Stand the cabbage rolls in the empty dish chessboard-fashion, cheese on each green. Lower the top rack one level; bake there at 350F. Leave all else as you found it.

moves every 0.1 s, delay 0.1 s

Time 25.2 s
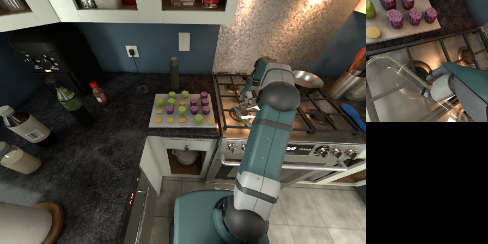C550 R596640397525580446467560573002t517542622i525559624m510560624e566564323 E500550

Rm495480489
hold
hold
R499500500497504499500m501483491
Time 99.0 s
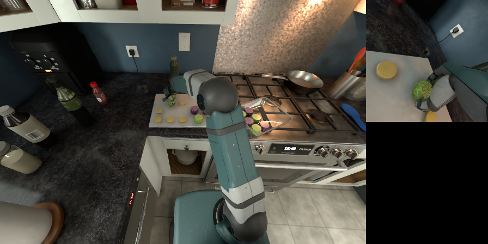C550 R481648417513599509445500583030t515515624i515577625m506544574e522557316 E500550

Rt501506499i501494499m500500497
hold
Rt500507499i500493499m500500497
Rm500500497
Rt500506500m500500497
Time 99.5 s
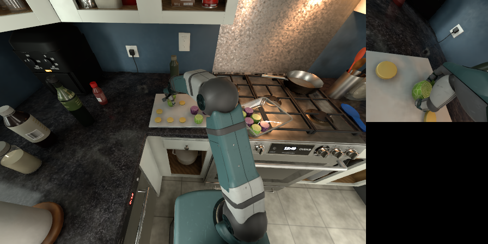C550 R481649417513599509445500583028t515516624i515575625m506544571e522557316 E500550

Rm500500497
R500490500
R500473500t500507499i501494499m500500497
R501458500
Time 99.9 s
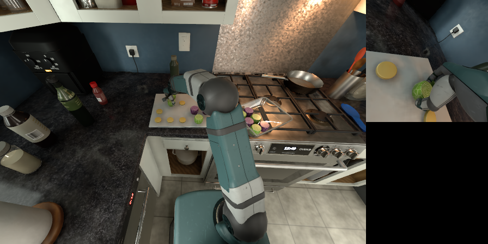C550 R481647417513599509445500583027t515517624i515575625m506544568e522557316 E500550

R502449499
R511451496500502500500
R526459490500504500500
R539473486500506500500
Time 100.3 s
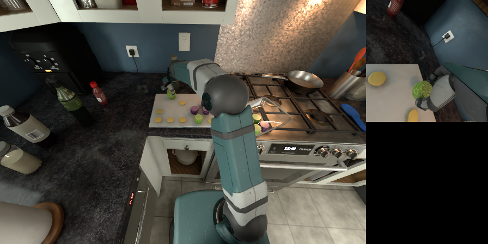C550 R483628416513599509446500584026t515518624i516574625m506544565e525551310 E500550

R548487483499507500500i500494500m500501499
R551497482499508500500
R552500482500508500500
R553500482500509500500t501507500i501493499
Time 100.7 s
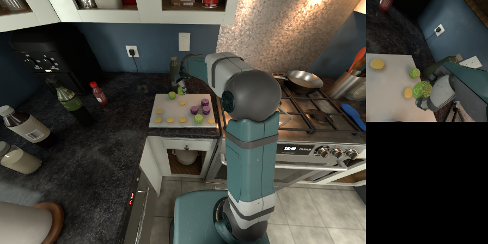C550 R504621408514599507456500590026t515518624i515574625m506545565e535542297 E500550

R554500482499509499500
R554501482499509499500
R554501482500510500500
R554500482500511500500
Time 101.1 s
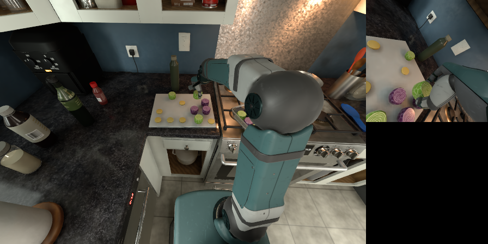C550 R523621401515599505467500594025t515519625i515573625m506545564e540538290 E500550

R554500481499511499500
R555500482499511499500
R555500482500511499500
R555500481500512499500
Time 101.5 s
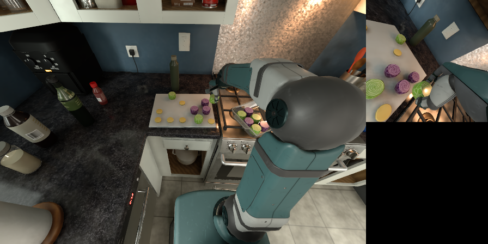C550 R545621393515599503482500598024t516520625i516573625m506545564e544536282 E500550

R555499481500512500500
R555500482500512499500
R555500482499512499500
R555500481499513500500
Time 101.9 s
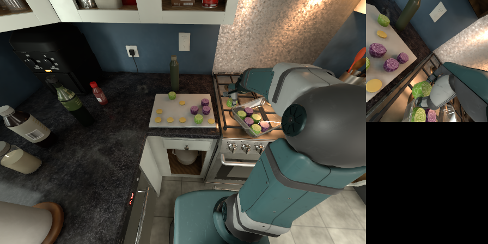C550 R568621385516599501500499600024t516520625i516573625m506545564e547535276 E500550

R556500480500513500500
R556500480500513499500
R556500481500512499500t499506499
R556500481500512499500
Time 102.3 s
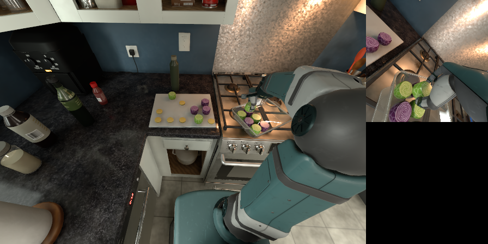C550 R590621377515599497519500598024t516520625i516573625m506545564e549534274 E500550

R556500481500512499500
R550505482500511500500
R540514486499509500500
R526515491500505499500
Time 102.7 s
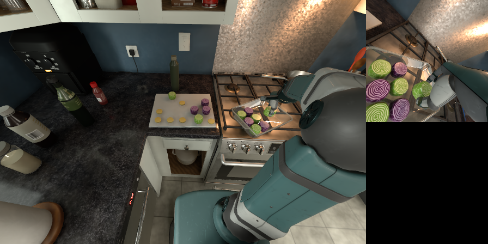C550 R611622369514599495536500593024t515520624i516573625m506545564e553535275 E500550

R513508495500502499500
hold
hold
hold
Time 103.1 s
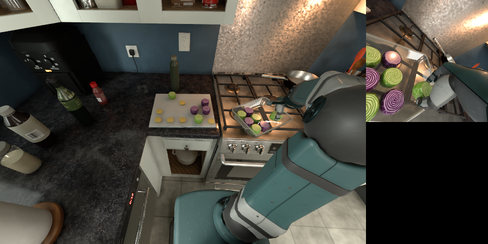C550 R618626366515599493540500591024t514520624i516573625m506545564e556536277 E500550

hold
hold
R500511500
R500523500
R500526500t501505499
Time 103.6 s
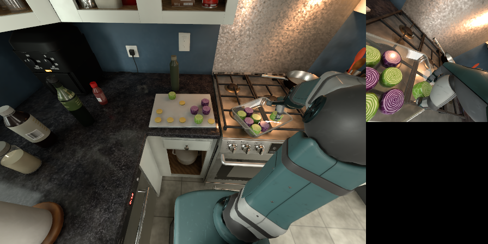C550 R618628367515599494540500591024t514520624i516573625m506545564e556536278 E500550

R500522500
R500516500
R500513500t501504499i500495499
R500507500t500501500i500498500
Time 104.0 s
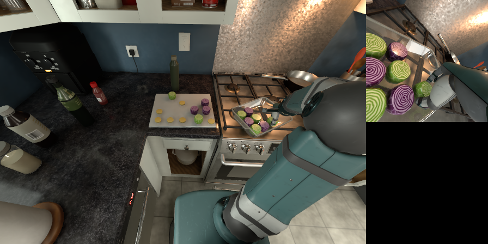C550 R618638366515599493540500591024t515520624i516573625m506545564e559537282 E500550

Rt500499500i500501500
Rt499497500i500504500
Rt499495500i500505500
Rt500495500i500506500m500499504
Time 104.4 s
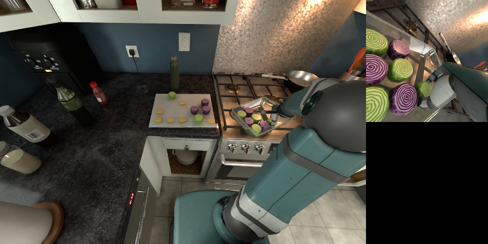C550 R618639366515599493540500591027t515518624i515574625m506545564e559537283 E500550

Rm500499507
Rm500499507
Rm500500505
Rm500500503
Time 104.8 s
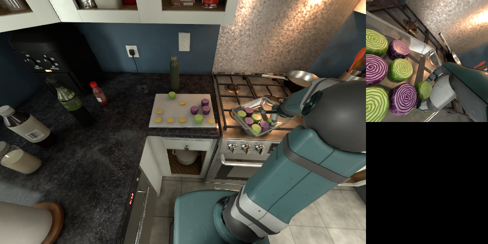C550 R618639366515599493540500591033t515513624i515580625m506543571e559537283 E500550

hold
Rm500500501
hold
R500497500
R500482500
R497467501t500496500i500504500
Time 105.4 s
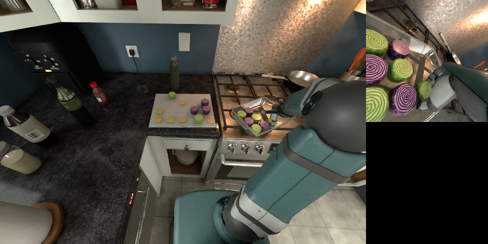C550 R618639366515599494540500591034t515513624i515580625m506543574e559537282 E500550

R484463505500497500500
R469470510500493500500
R457485514500490500500
R451499516500489500500
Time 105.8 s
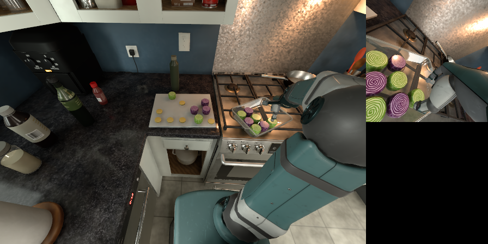C550 R609624369515599495534500594039t515510624i515584625m506543574e552535275 E500550

R448505518500488500500
R446507518499487501500
R445507518500487501500
R445506518500487500500
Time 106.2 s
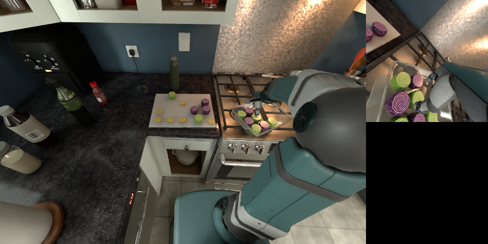C550 R591626375516599497519500598039t515509624i515584625m506543574e550535275 E500550

R445506518500487501500
R444507518500488501500
R444507518500488501500
R444506518500487500500
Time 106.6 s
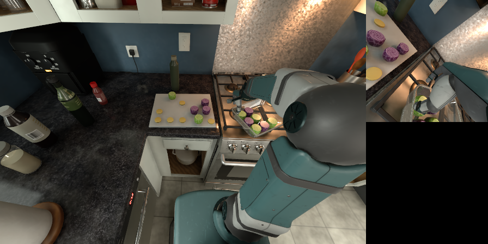C550 R569628383516599500500500600039t515509624i515584625m506543574e547535278 E500550

R444506518501488500500
R444507517501488501500
R444507517500488501500
R444506518500489501500
